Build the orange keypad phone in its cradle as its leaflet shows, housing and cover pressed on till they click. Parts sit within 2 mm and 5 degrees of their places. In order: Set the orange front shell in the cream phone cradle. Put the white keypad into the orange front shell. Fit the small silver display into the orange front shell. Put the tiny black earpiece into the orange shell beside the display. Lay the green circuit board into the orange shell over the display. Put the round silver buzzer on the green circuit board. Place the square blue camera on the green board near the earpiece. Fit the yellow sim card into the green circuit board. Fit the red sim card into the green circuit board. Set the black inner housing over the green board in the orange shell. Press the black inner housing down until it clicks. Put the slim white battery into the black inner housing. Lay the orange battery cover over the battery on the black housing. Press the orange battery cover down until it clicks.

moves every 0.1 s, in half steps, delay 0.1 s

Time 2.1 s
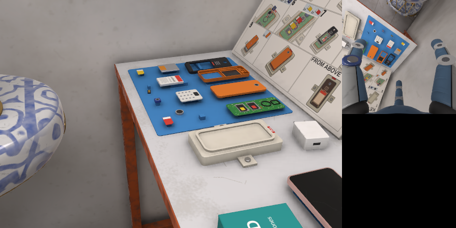C531 R477513418501600501464500593142t500418647i571541647m429541647e416444365

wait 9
R501504501
R502522511501500501500
R504544524504500502500
R505568528504500502500
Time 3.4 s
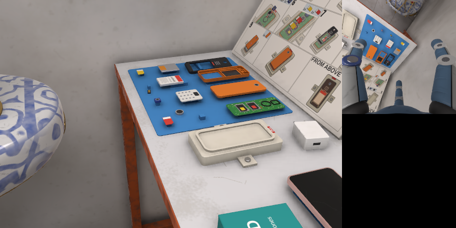C531 R478517420500600501464499593142t500418647i571541647m429541647e416444366

R505586528504500502500
R505596526507500502500
R504598521507500502500
R502598517506500500500
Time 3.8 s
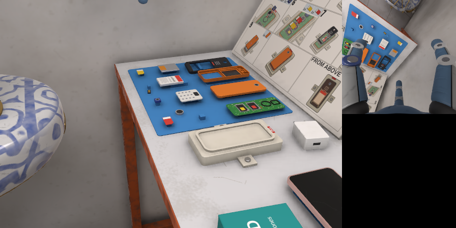C531 R479533426498600504464495593142t500418647i571541647m429541647e422445372

R502600517504500502500
R502598511504500502500
R501594507506500500500
R500582503507500502500
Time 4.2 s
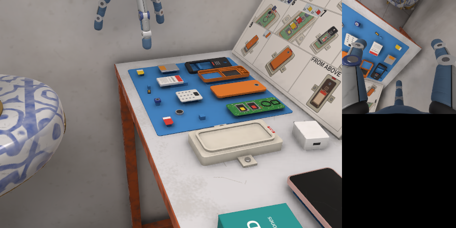C531 R479558430497600508464491593142t500418647i571541647m429541647e431448380

R500568503507500502500
R501548501506500500500
R500532500504500502500
R500518497
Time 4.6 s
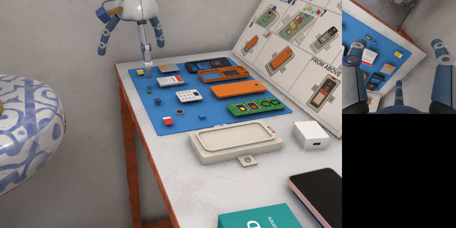C531 R479572431495599512464487593142t500418647i571541647m429541647e439452385

hold
R499500501
R499500501
R500500500
